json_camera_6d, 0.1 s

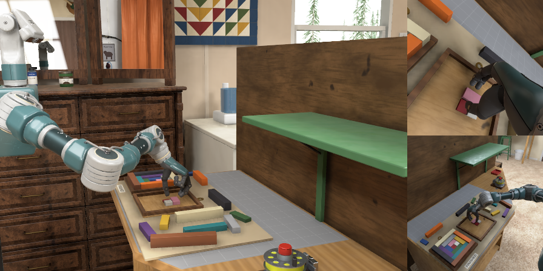R -103 202 1463, -10 98 15, 95 5 32, 33, tips 14 22 124, 24 71 125, 7 70 125, -10 41 59, -22 41 53. Base. Camera 517, -1 -98 -19
{"arm": {"position": [-0.103, 0.202, 1.463], "rotation": [-0.309, -0.174, 0.935, 0.946, 0.050, 0.322], "gripper": 0.033, "thumb": [0.014, 0.022, 0.124], "index": [0.024, 0.071, 0.125], "middle": [0.007, 0.070, 0.125], "ring": [-0.010, 0.041, 0.059], "little": [-0.022, 0.041, 0.053]}, "base": [0.000, 0.000, 0.000]}

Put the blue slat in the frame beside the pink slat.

{"arm": {"position": [-0.100, 0.177, 1.482], "rotation": [-0.313, -0.174, 0.934, 0.944, 0.045, 0.326], "gripper": 0.037, "thumb": [0.015, 0.018, 0.124], "index": [0.024, 0.075, 0.125], "middle": [0.007, 0.075, 0.125], "ring": [-0.010, 0.041, 0.064], "little": [-0.021, 0.040, 0.057]}, "base": [0.000, 0.000, 0.000]}
